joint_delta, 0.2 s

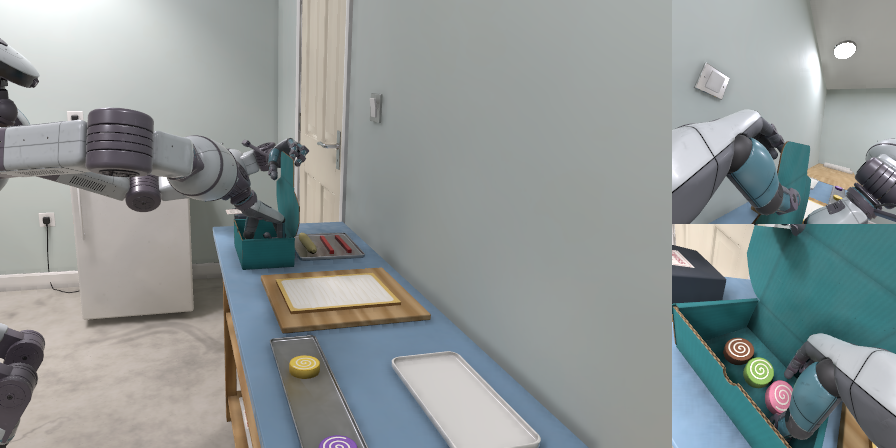R joints -40 135 63 105 61 -47 61, 823 -147 33, 1 0 -100, 97 24 1, 45, tips 21 13 154, 21 103 155, 9 54 93. L joints 97 19 -34 62 127 -63 -28, 909 -17 255, -29 -88 -37, -60 47 -65, 63, tips 21 -16 153, 30 -99 155, 6 -100 154. Torso joints 277. Base. Camera 459 -1631 531, 35 90 -26, 94 -35 3

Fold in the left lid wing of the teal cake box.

R496501498499494503504500t500500500i500500500m500500500 L513497503491486472443501t500500500i500500500m500500500 B500500500
